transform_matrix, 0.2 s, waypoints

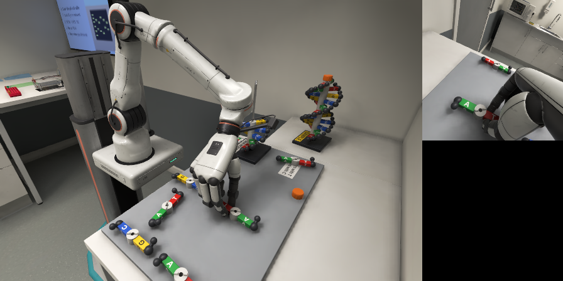R 598 -89 935, 22 -2 -98, -8 -100 0, 4, tips 21 46 176, 23 80 178, 9 62 101, -14 57 90, -30 56 81. Base. Camera 819 -453 1373, -52 70 -48, 80 59 -1
matrix: 0.973 -0.082 0.218 0.598 -0.081 -0.997 -0.015 -0.089 0.218 -0.003 -0.976 0.935; gripper: 0.004; thumb: 0.021 0.046 0.176; index: 0.023 0.080 0.178; middle: 0.009 0.062 0.101; ring: -0.014 0.057 0.090; little: -0.030 0.056 0.081
base: 0.000 0.000 0.000

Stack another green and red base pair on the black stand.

matrix: 0.972 -0.082 0.218 0.596 -0.081 -0.997 -0.015 -0.082 0.219 -0.003 -0.976 0.978; gripper: 0.000; thumb: 0.023 0.062 0.172; index: 0.026 0.064 0.172; middle: 0.009 0.062 0.095; ring: -0.014 0.058 0.084; little: -0.030 0.058 0.076
